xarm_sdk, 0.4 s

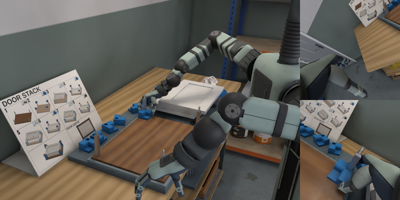R 498 -375 63, 22 37 -90, 86 -51 0, 49, tips 11 5 104, 20 66 105, 5 66 105, -8 36 47. L 512 378 219, 0 0 -100, -99 12 0, 81, tips 13 10 103, 18 -89 104, 3 -89 105, -11 -90 102. Base. Camera 592 954 716, -8 -91 -41, -100 7 3
right.set_servo_cartesian([498.2, -375.4, 62.8, -180.0, -25.3, 59.2])
right.set_gripper_position(514)
right.move_thumb(11.1, 4.7, 104.3)
right.move_index(19.5, 66.0, 105.4)
right.move_middle(5.1, 66.2, 105.1)
right.move_ring(-8.4, 35.7, 46.7)
left.set_servo_cartesian([511.5, 378.3, 218.9, 179.8, -0.1, -96.7])
left.set_gripper_position(850)
left.move_thumb(12.6, 10.3, 103.3)
left.move_index(17.7, -89.0, 104.3)
left.move_middle(3.4, -89.5, 105.3)
left.move_ring(-10.6, -90.1, 102.1)
base.move(0.0, 0.0, 0.0)

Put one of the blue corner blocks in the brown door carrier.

right.set_servo_cartesian([498.8, -374.5, 62.8, -180.1, -25.3, 59.3])
right.set_gripper_position(569)
right.move_thumb(11.7, 1.8, 104.3)
right.move_index(19.6, 69.9, 105.3)
right.move_middle(5.2, 70.0, 105.0)
right.move_ring(-8.3, 35.8, 46.6)
left.set_servo_cartesian([511.6, 378.7, 218.7, 179.9, 0.0, -96.7])
